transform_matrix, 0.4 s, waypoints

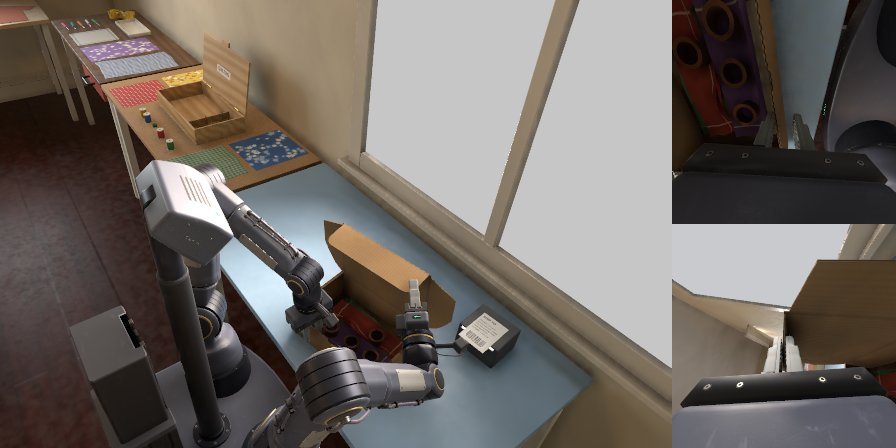R 451 -131 272, 60 78 21, 27 5 -96, 5. L 276 22 70, 10 0 -99, -99 2 -10, 25. Base. Camera -166 -624 1070, 48 61 -63, 80 -59 3
right matrix: 0.756 0.270 0.596 0.451 -0.629 0.048 0.776 -0.131 0.181 -0.962 0.206 0.272; gripper: 0.005
left matrix: -0.016 -0.994 0.104 0.276 -1.000 0.016 0.002 0.022 -0.004 -0.104 -0.995 0.070; gripper: 0.025
base: 0.000 0.000 0.000

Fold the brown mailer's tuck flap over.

right matrix: 0.687 0.510 0.517 0.469 -0.641 0.091 0.762 -0.128 0.341 -0.856 0.389 0.260; gripper: 0.007
left matrix: -0.015 -0.995 0.103 0.277 -1.000 0.015 0.002 0.021 -0.003 -0.103 -0.995 0.070
